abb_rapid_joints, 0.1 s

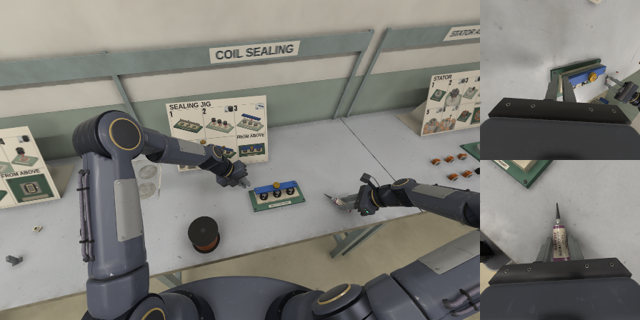R joints 61 45 25 90 1 41 -104, 453 -413 16, 29 46 -84, 84 -55 -1, 30. L joints -5 54 8 94 16 26 2, 513 -24 64, 8 -56 -82, 11 -81 57, 9. Torso joints 530. Base. Head 0 49. Camera 51 -2 741, 66 0 -75, 0 -100 0
T_ROB_R: MoveAbsJ [61.5,45.3,25.2,90.4,0.8,40.6,-104.5], vmax, fine, tool0;
T_ROB_R: g_MoveTo 30.4;
T_ROB_L: MoveAbsJ [-5.3,54.2,7.6,93.7,16.5,26.1,2.0], vmax, fine, tool0;
T_ROB_L: g_MoveTo 9.5;
Set_torso [529.8];
Set_base [0.0,0.0,0.0];
Set_head [0.0,48.8];

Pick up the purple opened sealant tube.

T_ROB_R: MoveAbsJ [61.5,44.2,25.4,90.8,1.0,41.2,-104.1], vmax, fine, tool0;
T_ROB_R: g_MoveTo 29.4;
T_ROB_L: g_MoveTo 9.7;
Set_head [-0.2,48.8];
